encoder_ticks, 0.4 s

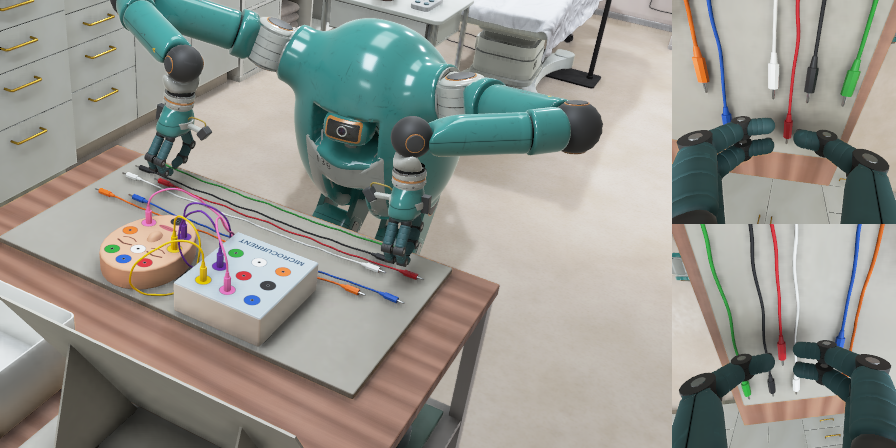R joints 127 81 -92 120 100 -85 65, 456 -239 52, 8 -10 -99, 100 0 8, 17, tips 0 -18 129, 12 17 131, -12 16 131. L joints 117 88 -83 120 -83 88 -122, 460 293 49, 8 12 -99, -100 -2 -8, 18, tips 0 18 129, 12 -17 131, -12 -17 131. Torso joints 391. Base. Camera 1681 721 912, -77 -36 -53, -47 88 9
3491,2973,1007,3418,3182,1084,2785,17,0,-18,129,12,17,131,-12,16,131,3378,3052,1109,3409,1099,3050,662,18,0,18,129,12,-17,131,-12,-17,131,391,0,0,2048

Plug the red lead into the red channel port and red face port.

3457,2959,969,3429,3133,1138,2803,17,0,-18,130,12,17,130,-12,17,131,3329,3043,1090,3421,1050,3001,669,18,0,18,129,12,-18,131,-12,-17,131,392,0,0,2048
